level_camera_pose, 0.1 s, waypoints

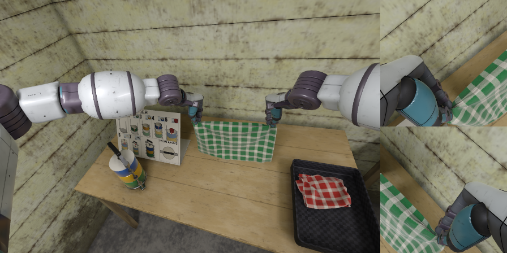R 249 548 533, -1 100 0, -5 0 100, 0, tips 19 47 154, 30 61 154, 3 61 154. L -53 550 605, 0 100 -1, -45 -1 -89, 0, tips 22 -41 153, 30 -59 154, 9 -57 153. Base. Camera 858, -11 70 71, 99 15 0
R562637383499600500495500600000t500500500i500500500m500500500 L487637401500600499455499411000t500500500i500500500m500500500 B500500500

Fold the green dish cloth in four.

R562651379499600500495500600000t508544478i497473486m504486492 L484652396500600499455499411001t505459482i498524487m498511493 B500500499
